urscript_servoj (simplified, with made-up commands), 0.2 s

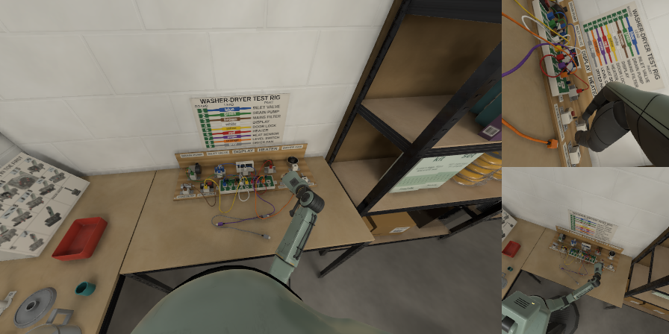R joints 50 13 100 40 -62 -81, 580 -401 919, 43 -48 -76, 89 35 28, 14, tips 19 33 149, 20 79 150, 8 52 90, -13 48 80. Torso joints 645. Base. Head -17 46. Camera 107 -24 1627, 67 -20 -72, -29 -96 0
servoj([0.8733, 0.2272, 1.7469, 0.6991, -1.0851, -1.4192])
rq_move(224)
set_thumb([0.019, 0.033, 0.149])
set_index([0.020, 0.079, 0.150])
set_middle([0.008, 0.052, 0.090])
set_ring([-0.013, 0.048, 0.080])
set_torso([0.645])
set_base([0.000, 0.000, 0.0000])
set_head([-0.2960, 0.8001])

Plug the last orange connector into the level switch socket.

servoj([0.9042, 0.2735, 1.6698, 0.7361, -1.1880, -1.7220])
set_base([0.000, 0.000, -0.0001])
